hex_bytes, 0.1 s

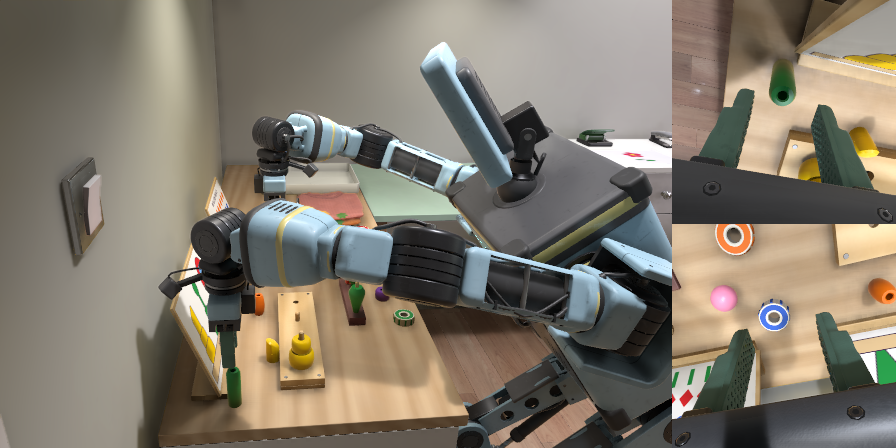R -130 476 1143, 0 100 1, 11 1 -99, 47. L -163 536 730, 0 100 0, -12 0 99, 44. Base. Camera 647, 1 39 92, 100 -2 0

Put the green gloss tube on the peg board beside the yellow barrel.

8008008008008008009267F47FF884800800800993800800800
